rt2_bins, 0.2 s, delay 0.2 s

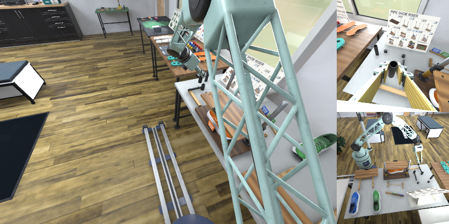R 877 573 221, 65 -29 -70, -42 -91 -2, 27. Base. Head 37 48. Camera 43 258 731, 53 41 -74, 61 -80 0

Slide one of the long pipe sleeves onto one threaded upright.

0 109 101 149 127 129 121 255 128 128 128 128 128
